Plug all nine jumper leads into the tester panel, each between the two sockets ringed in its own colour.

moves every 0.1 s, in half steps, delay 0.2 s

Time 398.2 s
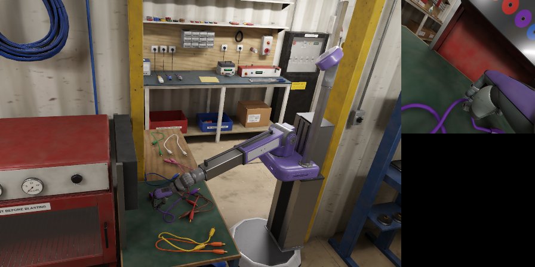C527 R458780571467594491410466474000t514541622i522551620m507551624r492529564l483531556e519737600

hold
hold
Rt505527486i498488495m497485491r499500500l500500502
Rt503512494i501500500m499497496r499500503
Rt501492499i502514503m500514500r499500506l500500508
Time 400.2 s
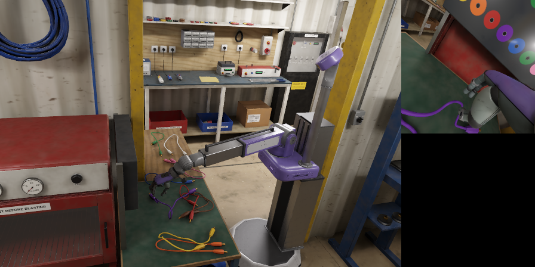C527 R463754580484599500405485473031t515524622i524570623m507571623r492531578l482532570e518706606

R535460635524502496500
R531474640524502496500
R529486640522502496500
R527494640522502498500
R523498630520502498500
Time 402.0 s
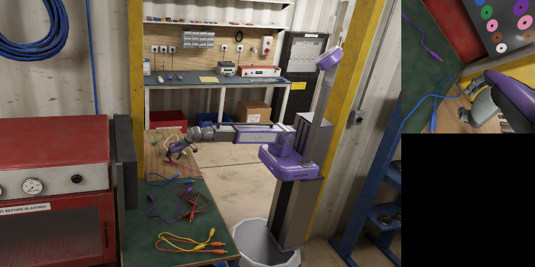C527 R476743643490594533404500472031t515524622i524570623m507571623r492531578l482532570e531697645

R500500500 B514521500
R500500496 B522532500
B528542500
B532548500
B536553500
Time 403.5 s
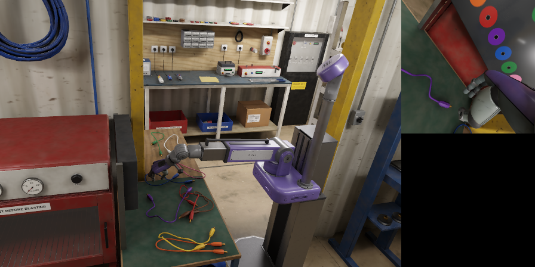C527 R459743589490594533404500472031t515524622i524570623m507571623r492531578l482532570e513697591

hold
hold
hold
R498508504502496502500
R495520507504492504500
R489542511507484509500
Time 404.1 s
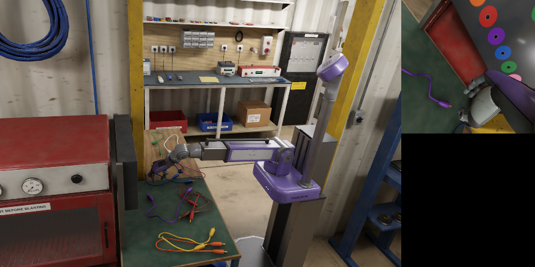C527 R459743588490594533404500472031t515524622i524570623m507571623r492531578l482532570e513697591

R483562516509476513500
R478588522512470519500
R474600525512466523500
R478596524510472521500
R482582522508480515500
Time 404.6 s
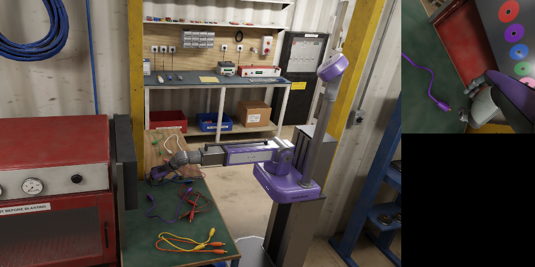C527 R454759592474589537411493455031t515524622i524570623m507571623r492531578l482532570e515716597

R489558515503488508500
R495538509500494504500
R499518506
hold
hold
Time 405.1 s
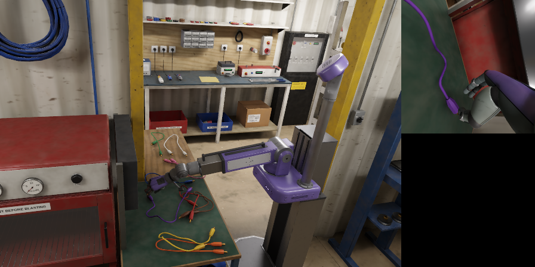C527 R450775595461584536419487443031t515524622i524570623m507571623r492531578l482532570e514730602

hold
R498506504
R495516507
R493524509
R495528509500498500500
R497528506
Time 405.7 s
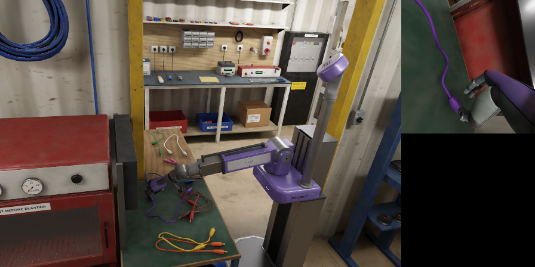C527 R449777596461584536419487443031t515524622i524570623m507571623r492531578l482532570e513732603

R498526504
R500522502
R502516502
hold
R502502502
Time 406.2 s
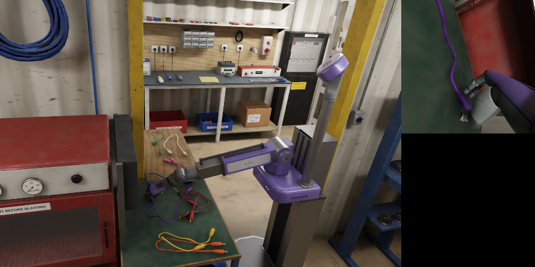C527 R448784597460584536420487442031t515524622i524570623m507571623r492531578l482532570e512738603

hold
R500500502t501502501i500498500m500497500
Rt501503501i500496500m500495500
hold
Rt501505500i500496500m500495500
R500500502498500500500t501505500i500496500m500495500
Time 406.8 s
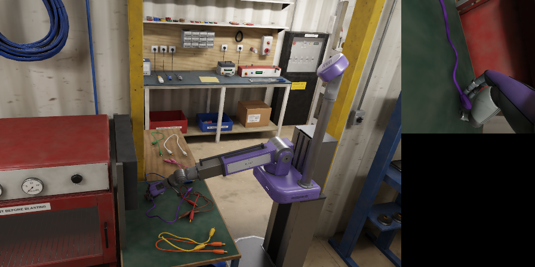C527 R448785597461584536420487442025t514527622i524567623m507567623r492531578l482532570e513738603

Rt501505500i500496500m500495500
Rt501505500i500496500m500497500
R500500500t502502500i500499500m500499500
Rt503513496i499495499m499494498r500499498l501500499
Rt504523490i498489497m499488495r500499496l501499496
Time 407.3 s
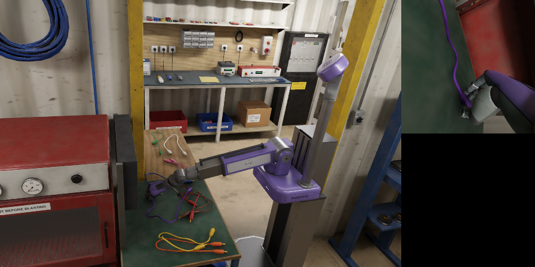C527 R448785597461585536419487442019t513530623i524564623m507563623r492531578l482532570e513738604

Rt505530485i498485495m499484492l502499496
Rt504525488i498487496m499486493r500499496l502499496
Rt503519492i499490497m499489495r500499496l502500496
Rr500499496l501499496
Rr500499496l501499496
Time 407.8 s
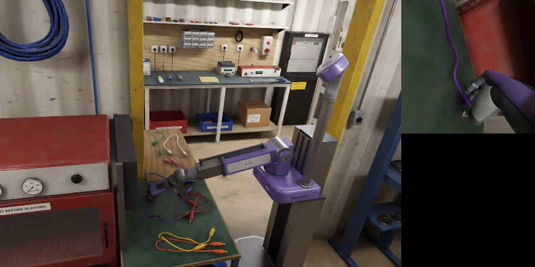C527 R448785597461585536420487442015t514532621i524563623m506562623r492530574l484531565e512738604

Rr500499496l500499496
hold
Rr500499496l500500498
Rr500499496l500501498
hold
Rr500500496
R500496502
R502488502
R504474502500498500500
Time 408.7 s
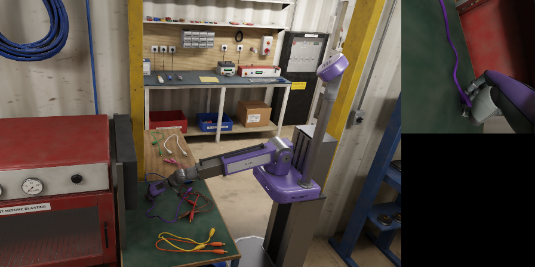C527 R448785597460585536420487442016t514532621i524563622m505562623r492528566l483531557e512738604

R508448499500496500500
R510422497500492500500
R513400489502482498500
R512388479502470498500t502522491i498488497m500488495r500501498l501500500
R509384467502458498500t503525490i497487497m500487494
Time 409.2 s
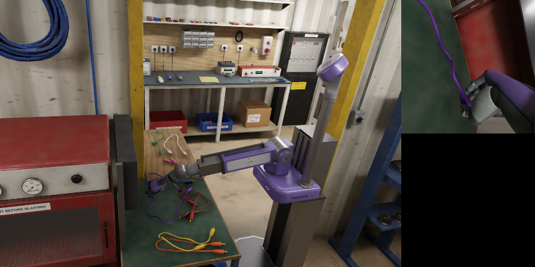C527 R449773597459585534422487439016t514532621i524563623m505562623r492528565l483531557e514726605

R506388461504450498500t503527488i497485496m500485493
R506394455504446498500r499500498
R506396453504442498500
R503398451504442498500
R502400454504442498500
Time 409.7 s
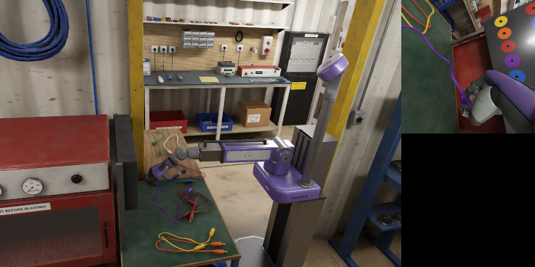C527 R451745586451585519451491413015t513532621i523563623m507562623r492529564l483531556e511702608

R499400452504440498500
R499404452504440498500
R498414454504444500500
R494430460504450500500
R489458467502460500500
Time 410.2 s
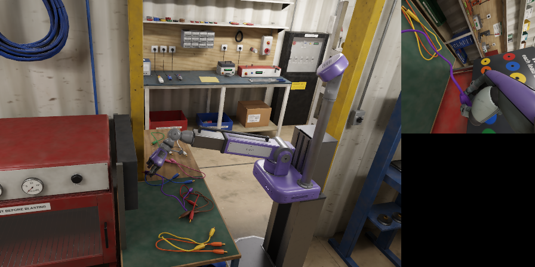C527 R451721573448585496501496400015t513532621i523562623m507562623r492529564l483531556e497680606

R485486473502472500500
R484508483500484500500
R487516493
R494514499
R500504500500500500500
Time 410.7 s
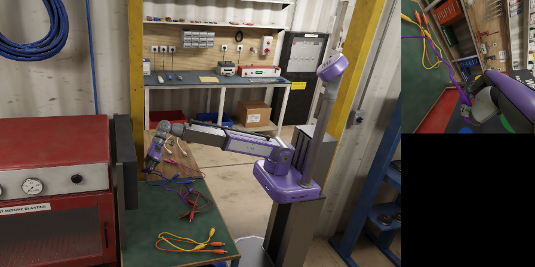C527 R448715565450585484527498404015t513532621i523562623m507562623r492529564l483531556e487677603

R502498502t503520492i499490497m499489495
Rt503519493
Rl500500501
hold
hold
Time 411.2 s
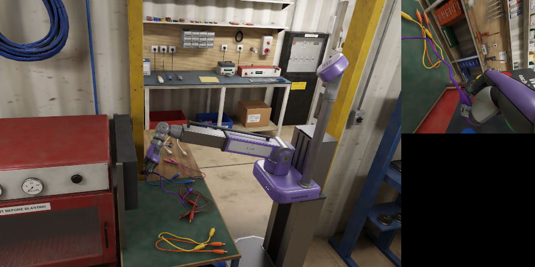C527 R448716565450585484527498404016t513532621i524563623m507562623r492529564l483531556e487677603

hold
R498498500500498500500
R494496499
R490496499500496500500
R490496499
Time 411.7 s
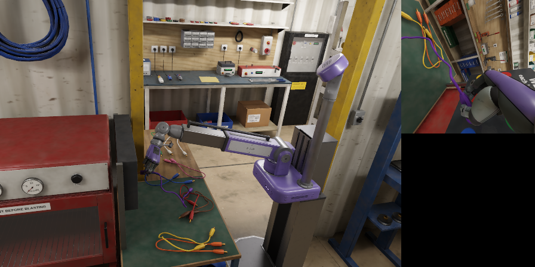C527 R447716565450585484528498404016t513531622i524562623m507562623r492529564l483531556e485677603

R490498499
R492498499
R492498499
R490498499t502522491i498488497
R502498504t502526489i497486496m499487494
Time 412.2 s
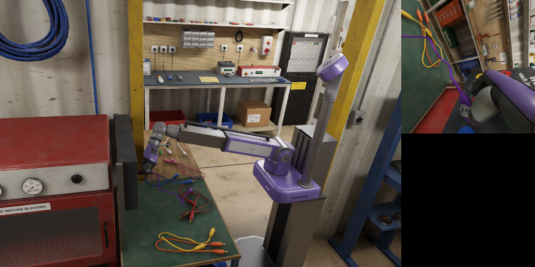C527 R445716564450585483529498404016t515531622i524563623m507562622r492529564l483531556e482677602

Rt501526489
hold
hold
hold
hold
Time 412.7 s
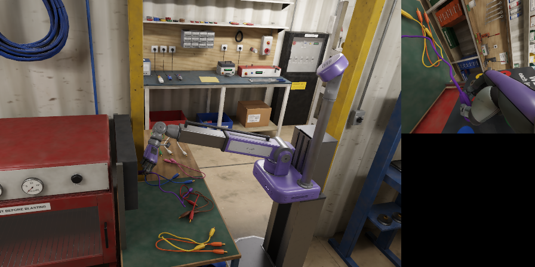C527 R445716564450585483529498404015t515532621i523563623m507562622r492529564l483531556e483677603

Rt502527488i498485495m499486493
R498498502
hold
R498498500m498486494
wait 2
R500500504
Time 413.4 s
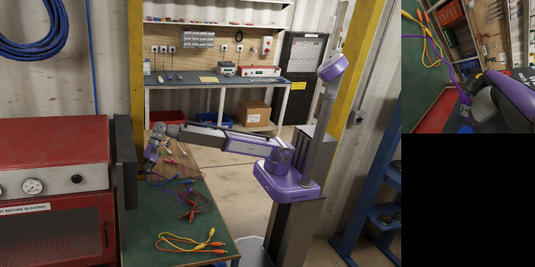C527 R445716564450585483529498404015t515532621i523563622m506562622r492529564l483531556e483677603

hold
R500498502
R502496500
R502494502
R500496502t501526489
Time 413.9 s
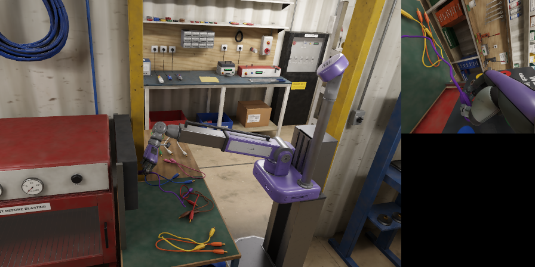C527 R445716564450585483529498404015t514532621i523563622m505562622r492529564l483531556e483677603

Rt500521492i499488497m500489495l501500500
R498498500
Rt501524490i498487496m500487494
Rt501527489i498485496m500486494
hold
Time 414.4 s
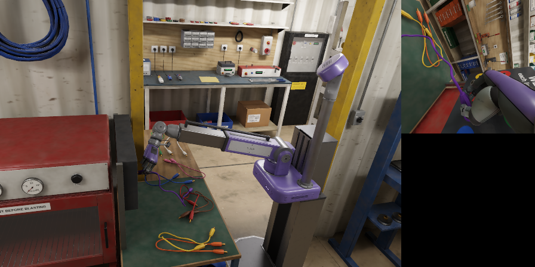C527 R445716564450585483529498404015t514532621i524563623m506562622r492528564l483531556e483677603

R500500504
Rt501527488
hold
R504500502
hold
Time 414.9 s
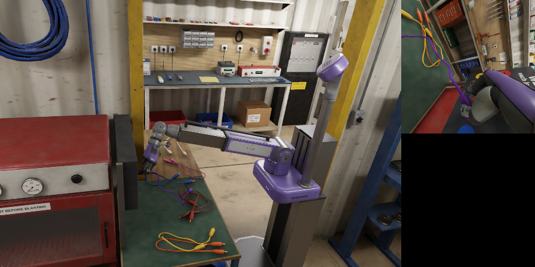C527 R445716565450585483529498404015t513532622i524562623m507562623r492528564l483531556e483677603

R500500500t503525489i497488496m498486494
R498498500t504518493i498492497m498489495
R498498500t505518493
R498498500
R498496500
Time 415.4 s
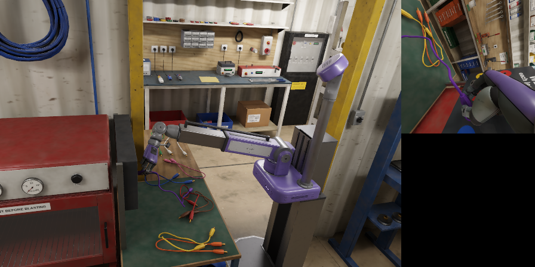C527 R444717564450585483529498404016t511532621i523562622m506563623r492528564l483531556e483677603

R498496502
R498498502
R496498500t504520492i498489497m500488495
R496498500t504523491i498488497m500487494
Rt505525489i498486496m499485493
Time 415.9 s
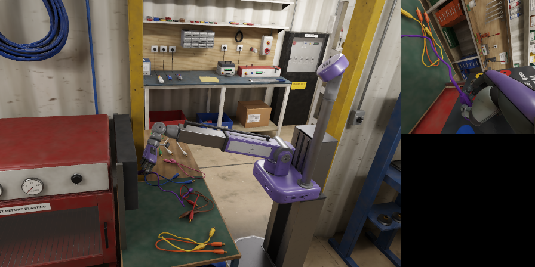C527 R444716564450585483529498404016t512532621i524562622m506563623r492528564l483531556e482677603

R496498502t504527488
R494498501
hold
hold
R494500501500498500500
hold
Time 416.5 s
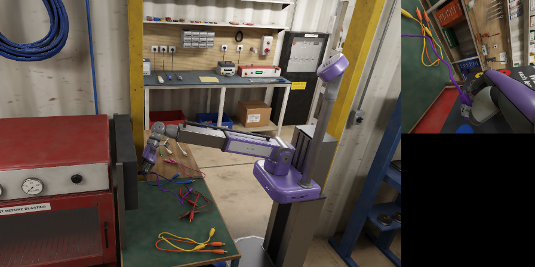C527 R443716564450585483529498404015t513532621i524562622m506563622r492528564l483531556e481677602

hold
hold
R500498502500500500500
hold
hold
hold
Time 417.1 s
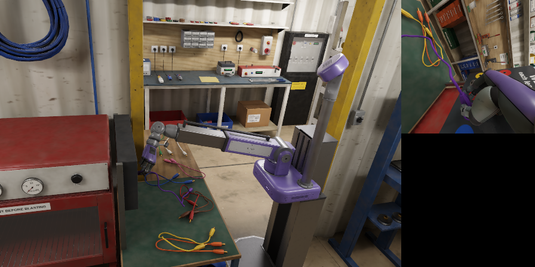C527 R443716564451585483531499405015t513532621i524562622m506562622r492528564l483531556e481677602

hold
R496500498498502502500
R494500499498504502500t507538479i496478492m499479489l501500501
R490500497t508542475i496476490m499476487
R488500499t508543474i496474490m499475487
R486500499
R484502502t508543473
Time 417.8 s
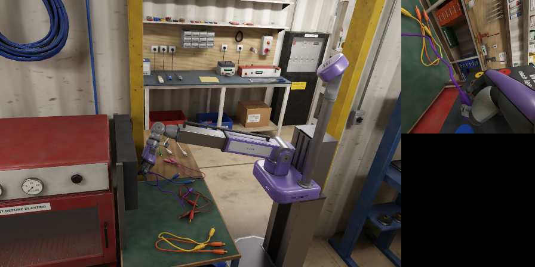C527 R442717563450585483529498404014t513533621i520562622m505562622r492528564l483531556e480677602

R482504500
R480504500
R476504500t508544471i497474490
R474506500
hold
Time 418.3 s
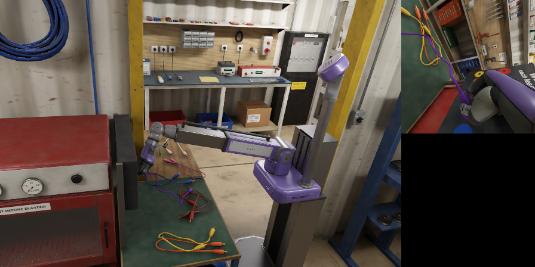C527 R441716563450585483530498405014t515533621i523563623m506562622r492528564l483531556e478677601

hold
R484506502i493475491
hold
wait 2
R488506501
R494504503
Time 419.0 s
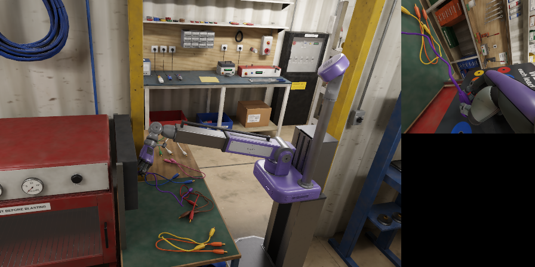C527 R440716563450585483530498405014t516533621i527563623m507562622r492528564l483531556e477677601

R498502502
R502502502t505535481i495481494m498481491l500500501
Rt502513496i498494499m500493498r500500499l500500501
R498500502t501500500i500501500m501500500r501500500l501500500
Rt502500500i501501500m503501500r500501500l501500500
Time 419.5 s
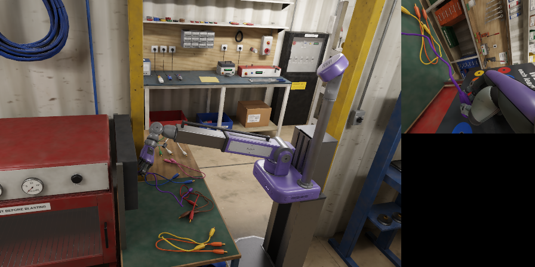C527 R441716563450585483529498404014t514533621i526563623m503562623r492528564l483531556e479677602

R498498502t501500499i501501500m501501499r499500500
R507490505500502500500t500500499i500501500m501501499r499500500
R517480508500506500500t500498499i500503500m501503500
R534468521498520500500t500494500i499507500m500507500r500500503l500499504
R549464531498534500500t500493500i498508499m500508500r500501506l500500509
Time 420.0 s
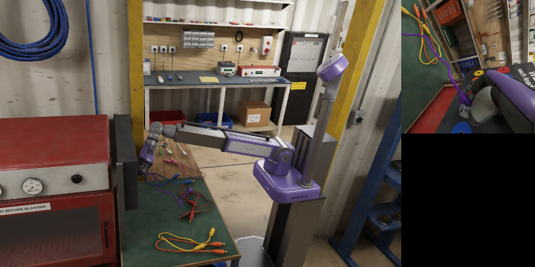C527 R441715563450585484528498404020t516531621i527566623m507565622r492529564l483531556e480676602

R560476542496552498500t499495501i498504500l500500507
R559492549496564498500i498501500m500501501l500500507
R557510555496570500500r500501503l500502507
R554520557498572502500m499498500r500501503
R550530558498572502500i500499500r499501503
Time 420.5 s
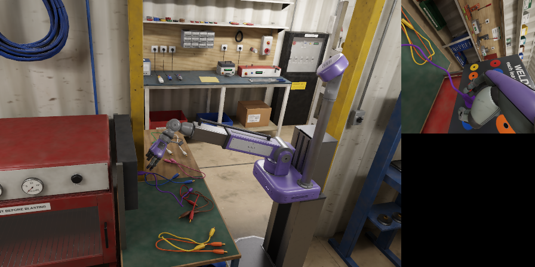C527 R454711574448585505483495402033t515524622i524572623m507572623r492530572l482530565e506674605

R544536558498572502500r499501503
R540542558498570502500r499501503l500501502
R538546559498570502500
R538552561500572500500l501500502
R536554561500572500500l501500501
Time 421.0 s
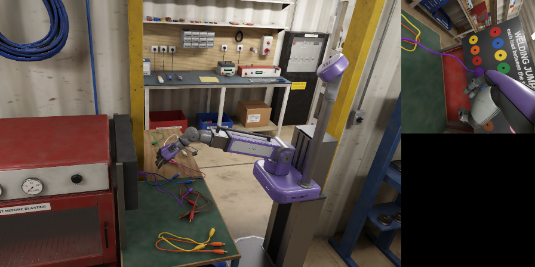C527 R466721590459585533429492430032t515524622i524571623m506570622r491532577l481532570e528684602

R534556563502572502500
R534556563502570502500
R532558563502570502500
R532558561500572502500
R532560563502572500500
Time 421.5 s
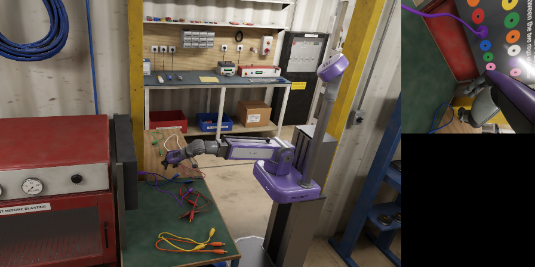C527 R475735606484585550402490485032t515524622i524571623m506570622r491532578l482532570e534696597

R532560565502570500500
R531562567502572500500
R530562565502572500500
R530564565502570500500
R533566567502570500500
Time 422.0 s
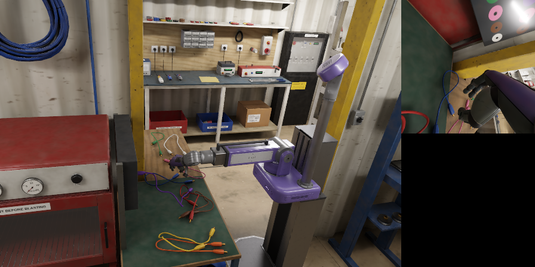C527 R484750622514585551411489544032t515524622i524571623m506570622r491532578l482532570e528709595

R533568569502570500500
R533568567502568498500
R530566559502560498500
R527562548502550498500
R521550532502532498500
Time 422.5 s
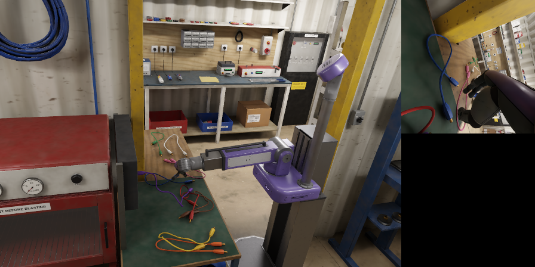C527 R493767638539585536450487585032t515524622i524571623m506570622r491532578l482532570e515723603

R514534519500516498500
R507518507500506498500
R502506502
hold
hold
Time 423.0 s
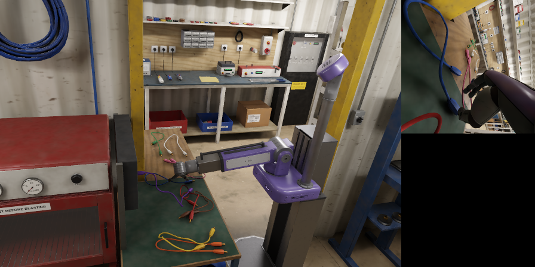C527 R497775642545584530463487592032t515524622i524571623m506570622r491532578l482532570e512730607

R506506503
R510516503
R513526505
R512530503
R508528503
R506528501
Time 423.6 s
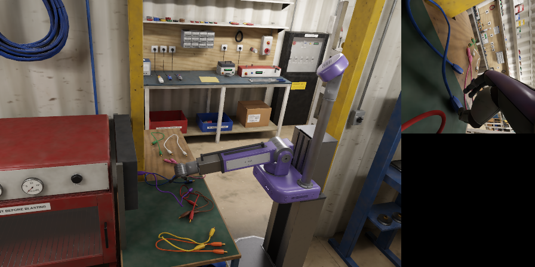C527 R498779643545584530463487592032t515524622i524571623m506570622r491532578l482532570e514734608

R504522502
R502516502
R500508502
hold
Rt502501500i500496499m500499500
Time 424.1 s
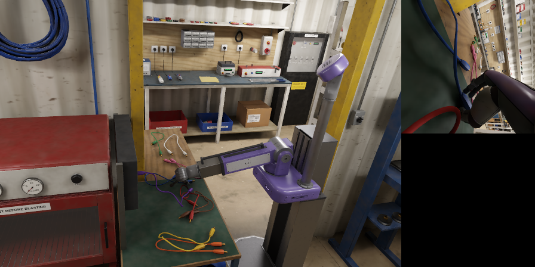C527 R499785643545584530463487592031t514524622i524571623m506570622r491532578l482532570e514738608

Rt502505500i500492499m500496500
hold
Ri500497500m500496500
Rt502504500i500498500m500496500
Rt502504500i500498500m500496500
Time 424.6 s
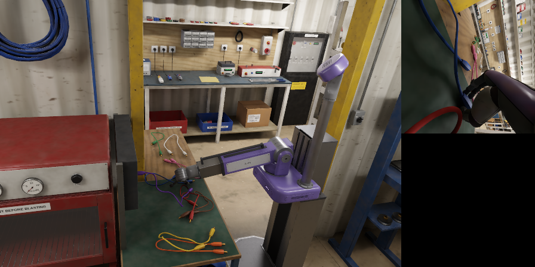C527 R499785643545584530463487592022t513528622i524564622m506567622r491532578l482532570e514738608

Rt502504500m500496500
Rt502502500i500497500m500496500
Rt502500500i500499500m500501500
Rt503511497i499497499m500496498r500499498l501500499
Rt504523492i498492498m500490496r500499496l501499497
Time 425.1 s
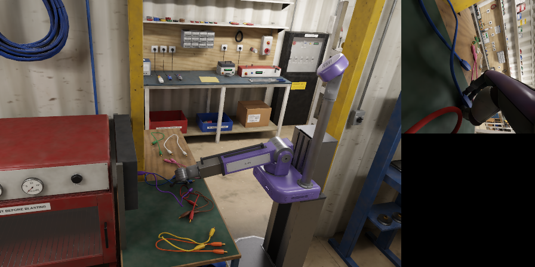C527 R499785643545584530463487592019t513529622i524562623m506563623r491532578l482532570e514738608

Rt505530487i497487496m499485494l502499496
Ri498486496m499485494r500499496l502500496
Ri498484496m499484493r500499496l502500496
Rt503519492i499488497m500488495r500499496l502500496
Rt503521491i498487496m500487494r500499496l501499496
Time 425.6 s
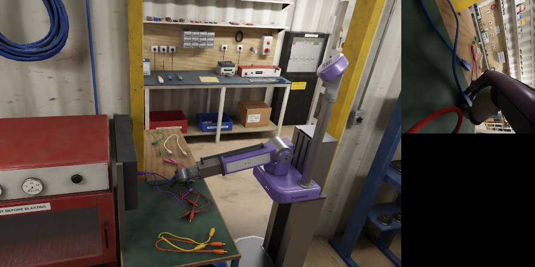C527 R499785643545584530463487592015t514533621i524562623m505563623r491530574l483531565e514738608

Rt503525489i498487496m500486494r500499496l501499496
Rt504528487i497486495m500485493r500499496l500500496
Rr500499496
Rr500499496l500500498
Rt502520492i499489497m500489495r500500496l500500498
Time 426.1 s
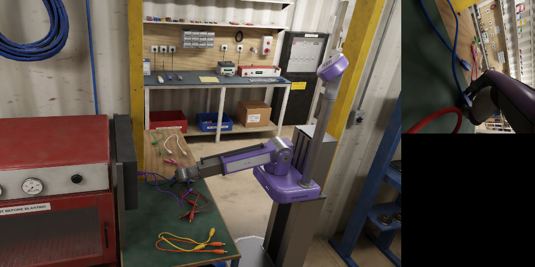C527 R499785643545584530463487592015t514532621i523562622m506562622r491529568l483531559e514738608

Rt502519493i499490498m500489496r500500496
R500492500
R500480500t502522491i498488497m499488495r500500497
R498456498500496502500t502520492i498489497
R495430492500488500500i498491497m499489495
R486412479498472500500
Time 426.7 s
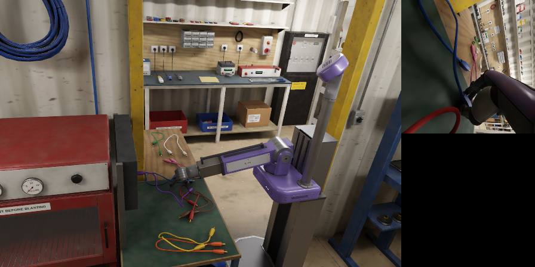C527 R499783643545584530463487592015t514532622i524562623m506562623r492529565l483531556e514735607

R476404462498454498500
R469410453498440498500t503523491i498488497m500488495
R465422447500432498500t503525490i498487497m500486494
R463432447498428498500t503528488i498485496m500485493
R463440447498428498500
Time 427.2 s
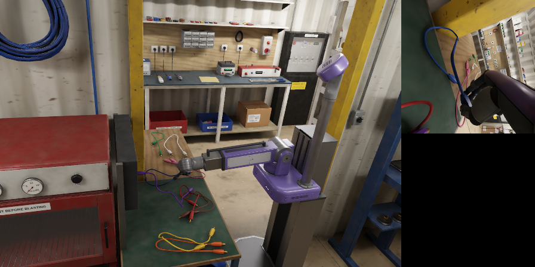C527 R493761635533584542433489574015t514532621i523562623m506562623r492528564l483531556e523716601

R463444447498428498500
R463446445498428498500
R463450447498428498500
R463448447498426500500
R463450451500428500500
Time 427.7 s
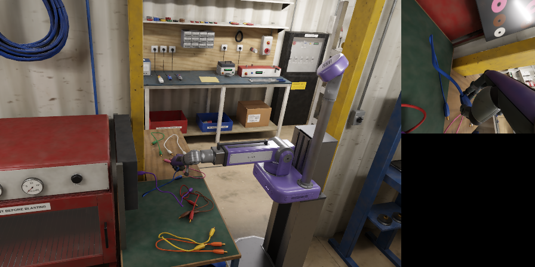C527 R482746621504584553403492521015t513532622i524561623m507562623r492529564l483531556e533704600

R463452451500426498500
R461452451500426498500
R461452451498426498500
R461452451498426498500
R461452453500426500500
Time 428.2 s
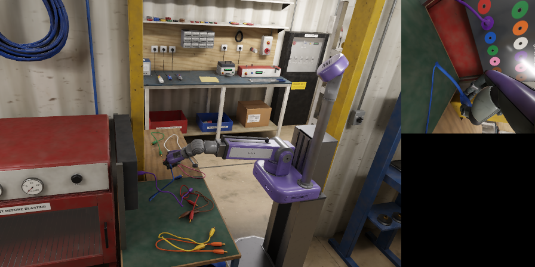C527 R472734608473584547409494459015t513532622i524561623m507562623r492529564l483531556e533693606

R459454454500426500500
R457454454500426500500
R457456454500426498500
R457456454500426498500
R455458454500426498500
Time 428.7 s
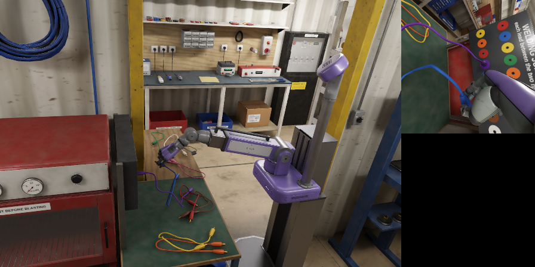C527 R461722594451584523452496412015t513532622i524561623m507562623r492529564l483531556e518683613

R453462452500426500500
R454472456500432500500
R454486460500440500500
R461502472500456498500
R472516483498476498500
